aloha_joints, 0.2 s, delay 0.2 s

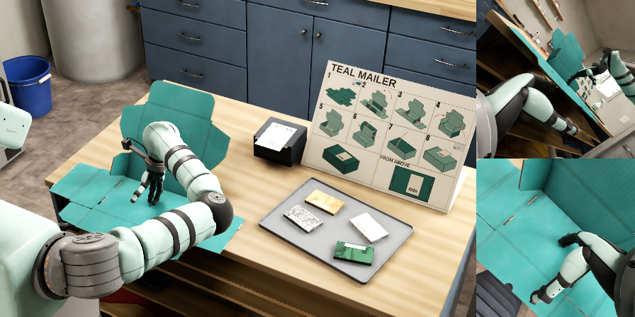R joints 75 34 -60 83 117 -106 94, 466 -28 50, -67 14 -73, 74 12 -66, 81, tips 13 -19 98, 18 98 99, 4 97 101. L joints -23 15 -11 111 135 -44 -9, 313 114 -16, 16 -98 14, -99 -16 0, 80, tips 13 7 104, 18 -86 105, 4 -86 105. Torso joints 256. Base. Camera -513 -867 1178, 68 39 -62, 48 -88 -2
[-0.401, 0.255, -0.197, 1.945, 2.350, -0.768, -0.153, 1.00, 0.013, 0.007, 0.104, 0.018, -0.086, 0.105, 0.004, -0.086, 0.105, 1.302, 0.585, -1.052, 1.451, 2.044, -1.845, 1.642, 1.00, 0.013, -0.019, 0.098, 0.018, 0.098, 0.099, 0.004, 0.097, 0.101, 0.256, 0.000, 0.000, 0.000]

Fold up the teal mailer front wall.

[-0.378, 0.214, -0.307, 1.947, 2.263, -0.656, -0.210, 1.00, 0.013, 0.007, 0.104, 0.018, -0.085, 0.106, 0.004, -0.086, 0.105, 1.289, 0.580, -1.053, 1.446, 2.026, -1.834, 1.632, 1.00, 0.013, -0.019, 0.098, 0.018, 0.098, 0.099, 0.003, 0.099, 0.100, 0.256, 0.000, 0.000, 0.000]
